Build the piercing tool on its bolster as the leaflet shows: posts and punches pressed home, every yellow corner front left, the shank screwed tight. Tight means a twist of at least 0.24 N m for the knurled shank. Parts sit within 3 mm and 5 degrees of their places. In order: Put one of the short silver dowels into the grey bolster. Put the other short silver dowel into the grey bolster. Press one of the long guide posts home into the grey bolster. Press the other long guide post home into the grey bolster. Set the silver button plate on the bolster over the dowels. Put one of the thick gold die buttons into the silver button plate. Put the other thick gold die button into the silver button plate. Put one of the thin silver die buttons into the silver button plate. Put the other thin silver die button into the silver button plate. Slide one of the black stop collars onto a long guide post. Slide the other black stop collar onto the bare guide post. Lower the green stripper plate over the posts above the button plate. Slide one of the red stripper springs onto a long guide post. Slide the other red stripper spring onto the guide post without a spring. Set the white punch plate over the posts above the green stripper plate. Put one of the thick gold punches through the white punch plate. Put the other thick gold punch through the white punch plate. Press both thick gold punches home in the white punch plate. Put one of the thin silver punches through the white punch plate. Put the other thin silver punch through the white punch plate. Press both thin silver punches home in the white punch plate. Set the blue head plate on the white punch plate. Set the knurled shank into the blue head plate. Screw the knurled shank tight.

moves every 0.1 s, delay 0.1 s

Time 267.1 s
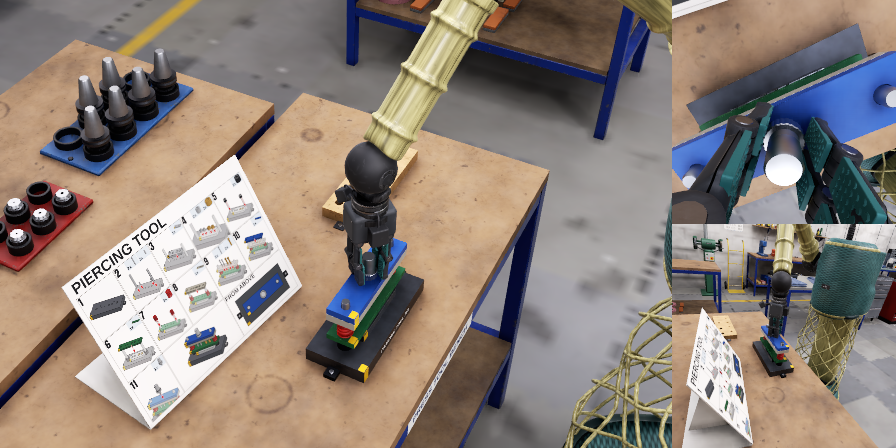C543 R513810553500600500597500525031e580665600

R499498499500521500500
R499498499501519500500
R499498499501518500500
R499498499500519500500
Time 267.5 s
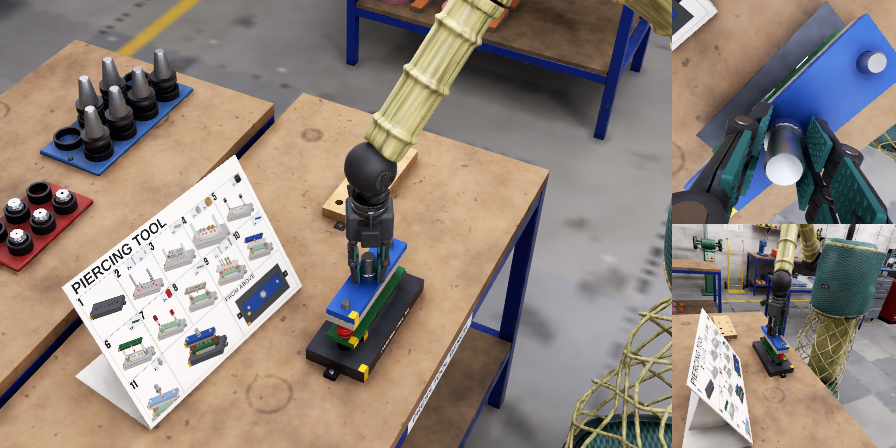C543 R513810553500600500600500500032e582664595

R499498499499520500500e504498490
R499498499500520500500
R499498499500519500500
R500499499500519501500e504497489
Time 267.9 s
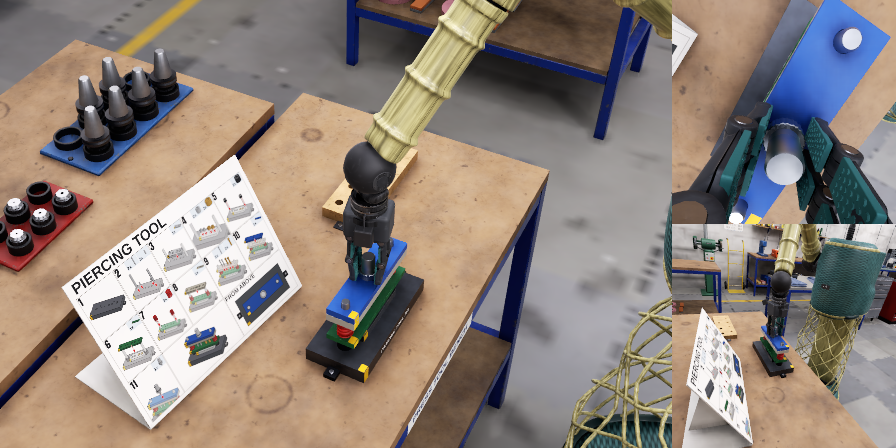C543 R513810553501600500595499469032e584663588

R499499499500517501500
R499499499500510500500
hold
hold
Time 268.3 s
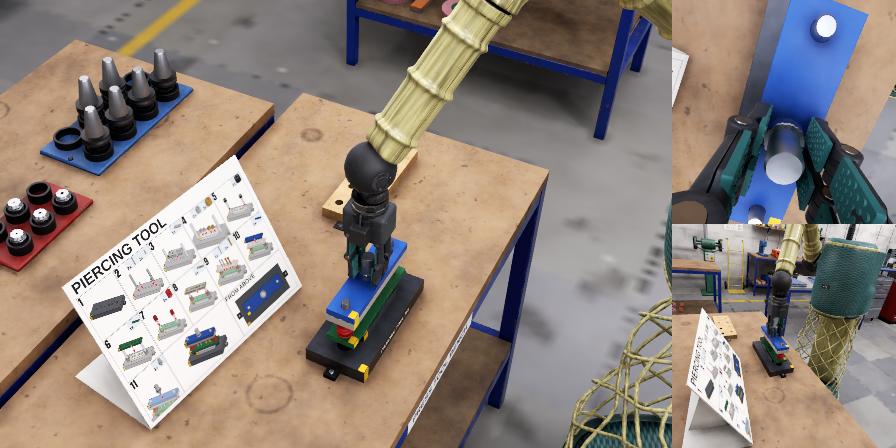C543 R513810553500600500589500455032e585663585

R500500500500500500500
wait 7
R500500500500500500528
hold
hold
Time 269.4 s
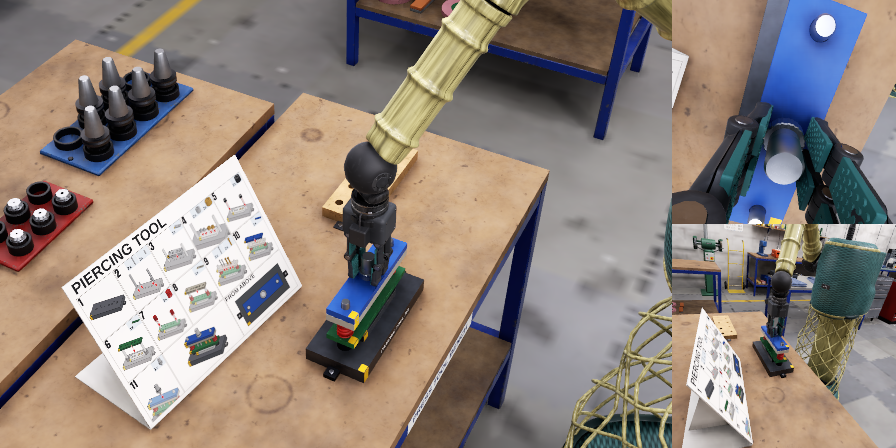C543 R513810553500600500589500455042e585663585

hold
hold
R500493499
R500485499500501500500
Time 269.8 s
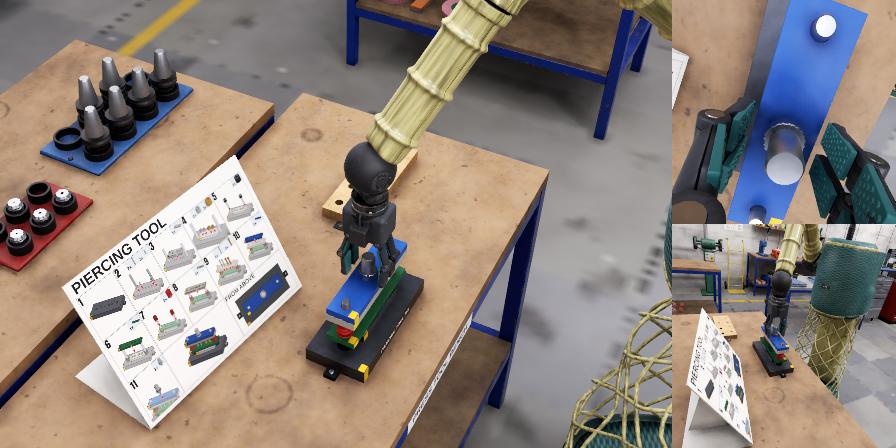C543 R513810553500600500589500455060e586662585

R500476499
R500469500
R500464500e515482509
R500463500
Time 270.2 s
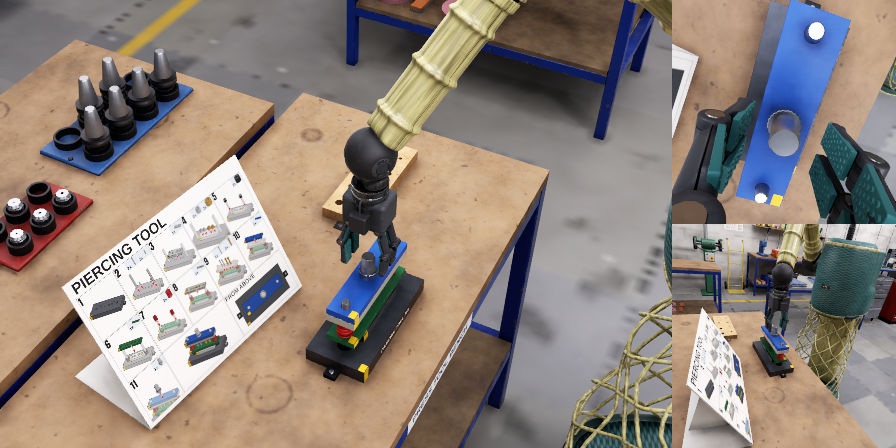C543 R513799552500600500589500454060e591655587

R500466500
R500471500
R500479499
R499487500
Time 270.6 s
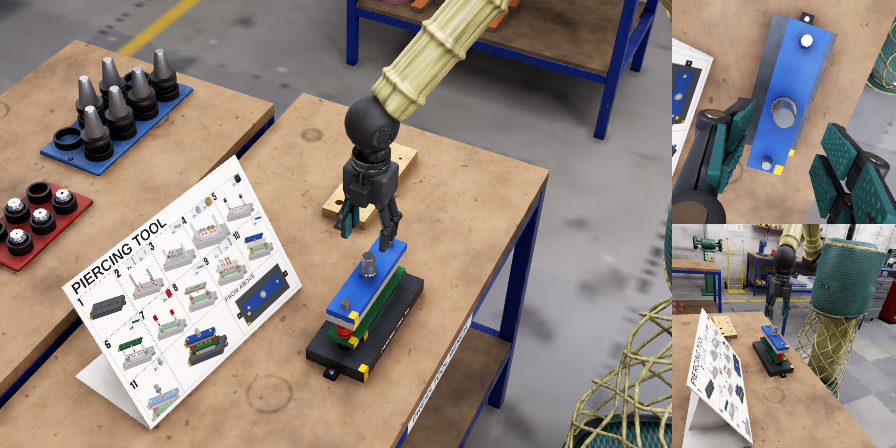C543 R513785552500600500589500454060e597649589

R499494500
hold
hold
R500499500
hold
